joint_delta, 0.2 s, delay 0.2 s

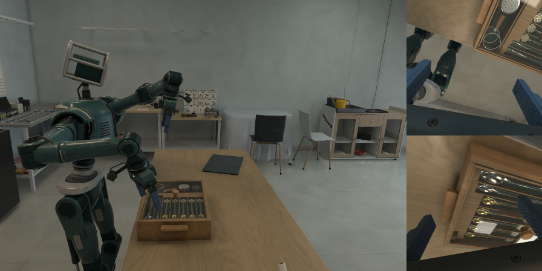R joints 84 89 -77 91 -81 83 -33, 423 -510 1120, 23 17 -96, -59 81 0, 110. L joints 114 -23 -81 32 -66 110 76, 427 -157 1286, -17 -5 -98, 23 -97 1, 110. Torso joints 503. Base. Camera 601 -1397 1577, -1 97 -25, 100 1 2

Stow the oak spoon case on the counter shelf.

R501416510397497564311500 L468513476553457473316500 B500500500
